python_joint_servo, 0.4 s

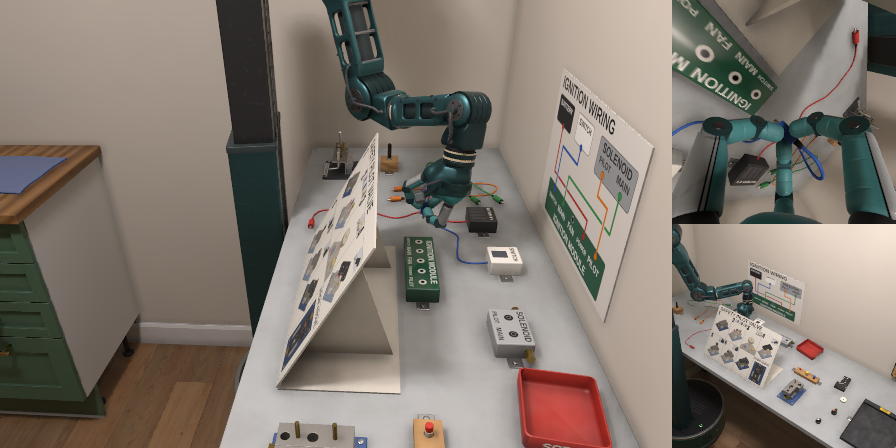R joints 55 13 92 -12 -101 -163, 240 -253 949, -28 48 -83, -12 84 53, 10, tips 0 -10 134, 13 8 137, -13 8 137. Torso joints 835. Base. Camera 20 -1233 1490, 3 87 -50, 100 -5 -3
arm.servo_j([0.954, 0.228, 1.599, -0.216, -1.762, -2.843])
arm.gripper.move(0.010)
arm.move_thumb(0.000, -0.010, 0.134)
arm.move_index(0.013, 0.008, 0.137)
arm.move_middle(-0.013, 0.008, 0.137)
torso.move(0.835)
base.move(0.000, 0.000, 0.000)

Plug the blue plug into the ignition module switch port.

arm.servo_j([1.052, 0.272, 1.436, -0.127, -1.684, -2.866])
arm.gripper.move(0.000)
arm.move_thumb(0.000, -0.009, 0.134)
arm.move_index(0.005, 0.004, 0.131)
arm.move_middle(-0.004, 0.004, 0.131)
